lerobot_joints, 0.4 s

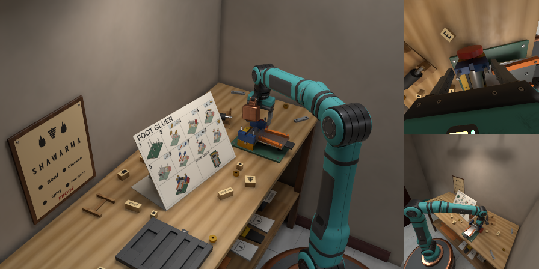R joints 40 1 104 0 75 -130, 522 -388 87, 0 1 -100, -100 0 0, 86. Base. Camera -43 1081 1110, 41 -70 -58, -86 -51 2
{"j1.pos": 40.2, "j2.pos": 1.4, "j3.pos": 103.8, "j4.pos": 0.3, "j5.pos": 75.0, "j6.pos": -130.4, "grip.pos": 78, "forward.pos": 0.0, "left.pos": 0.0, "turn_left.pos": 0.0}

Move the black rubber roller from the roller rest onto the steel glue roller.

{"j1.pos": 40.1, "j2.pos": 2.1, "j3.pos": 96.7, "j4.pos": 0.3, "j5.pos": 81.4, "j6.pos": -125.8, "grip.pos": 42, "forward.pos": -0.2, "left.pos": -0.1, "turn_left.pos": 0.0}
